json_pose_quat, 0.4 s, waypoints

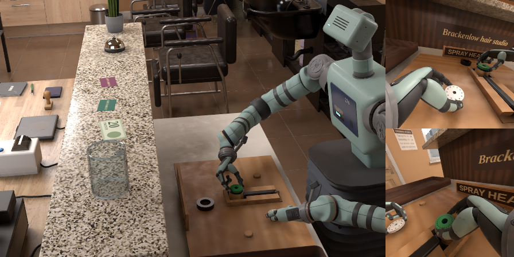R 501 27 839, -33 75 -58, 91 41 0, 24, tips 13 13 105, 13 61 105, 5 38 54. L 411 171 812, 13 -81 -58, -99 -15 0, 23, tips 13 -13 104, 13 -61 106, 5 -37 56. Camera 950 1541 1853, -18 -88 -45, -98 21 -3
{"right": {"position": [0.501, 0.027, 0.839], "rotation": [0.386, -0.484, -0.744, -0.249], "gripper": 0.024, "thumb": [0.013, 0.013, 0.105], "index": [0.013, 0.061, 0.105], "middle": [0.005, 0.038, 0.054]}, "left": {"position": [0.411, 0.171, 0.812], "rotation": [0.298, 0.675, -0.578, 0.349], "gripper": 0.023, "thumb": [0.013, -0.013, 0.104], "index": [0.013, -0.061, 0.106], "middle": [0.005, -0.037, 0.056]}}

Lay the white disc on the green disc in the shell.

{"right": {"position": [0.502, 0.023, 0.849], "rotation": [0.385, -0.488, -0.742, -0.251], "gripper": 0.028, "thumb": [0.013, 0.010, 0.105], "index": [0.013, 0.065, 0.105]}, "left": {"position": [0.435, 0.151, 0.853], "rotation": [0.298, 0.675, -0.578, 0.348], "gripper": 0.008, "thumb": [0.013, -0.021, 0.104], "index": [0.014, -0.054, 0.105], "middle": [0.005, -0.038, 0.054]}}
